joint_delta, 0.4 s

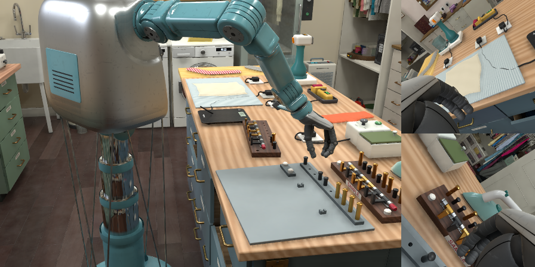R joints 38 102 -85 101 25 -33 88, 267 -659 118, -12 -17 -98, 79 -61 1, 19, tips 15 30 125, 24 64 126, 6 64 125. L joints 91 71 -103 110 -116 45 -144, 482 320 223, 0 0 -100, -97 26 0, 60, tips 15 -9 125, 21 -84 126, 4 -85 125. Torso joints 470. Base. Camera -800 -1141 632, 69 62 -37, 67 -74 0

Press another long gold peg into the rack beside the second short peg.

R454514461339535683484501t500500500i500500500m500500500 L501500501501501502500501t500500500i500500500m500500500 T499 B500500500
